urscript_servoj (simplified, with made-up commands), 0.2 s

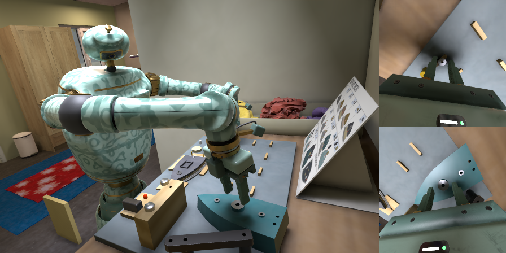R joints 110 28 -104 54 -100 92 -64, 681 -240 905, 8 15 -99, 87 -50 0, 44. L joints 80 45 -69 101 115 -120 -57, 525 232 838, 0 0 -100, 49 -87 0, 28. Torso joints 225. Base. Camera 824 -659 1226, -48 82 -31, 88 46 -13
right: servoj([1.9255, 0.4898, -1.8237, 0.9385, -1.7397, 1.6022, -1.1129])
right: rq_move(153)
left: servoj([1.3949, 0.7817, -1.1993, 1.7702, 2.0158, -2.0995, -0.9921])
left: rq_move(191)
set_torso([0.225])
set_base([0.000, 0.000, 0.0000])

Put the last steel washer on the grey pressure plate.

right: servoj([1.9252, 0.4892, -1.8237, 0.9368, -1.7395, 1.6026, -1.1140])
left: servoj([1.3989, 0.7775, -1.2040, 1.7593, 2.0303, -2.1057, -0.9924])
left: rq_move(221)
set_base([0.000, 0.000, -0.0003])
